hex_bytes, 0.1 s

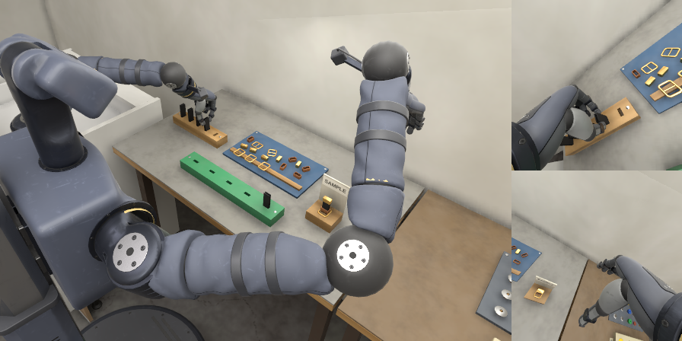R 282 469 657, 0 100 0, 73 0 68, 96, tips 15 -12 123, 21 106 124, 4 106 125, -13 107 122, -28 104 102. L -138 731 1083, 0 100 0, -65 0 -76, 7, tips 15 -29 124, 16 -60 126, 7 -43 74, -10 -40 66, -22 -39 60. Base. Camera 802, 2 66 75, 100 -3 0

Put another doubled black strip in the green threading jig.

800800800800800800000800800800800800800800800800800800800800800800800800800800800800FFF8017D97FD8008227F88008008008008008007FF7F17FD800800800
